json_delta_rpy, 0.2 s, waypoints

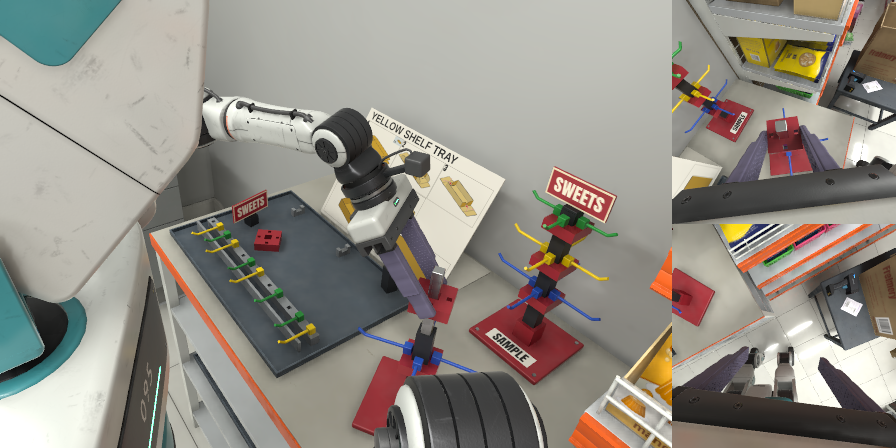R 334 -133 276, 0 0 -100, -17 -98 0, 128. L 482 240 265, 48 -31 -82, -54 -84 0, 58. Base. Camera 239 -263 763, 16 80 -58, 99 -17 4

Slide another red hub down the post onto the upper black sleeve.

{"right": {"position": {"x": 0.3, "y": -0.1, "z": 0.0}}, "left": {"position": {"x": -1.0, "y": -0.2, "z": -39.0}, "rotation": {"roll": 0.0, "pitch": -0.1, "yaw": 0.0}, "grip": 0.37}, "base": {"forward": -0.1, "left": -0.1, "turn_left": 0.0}}
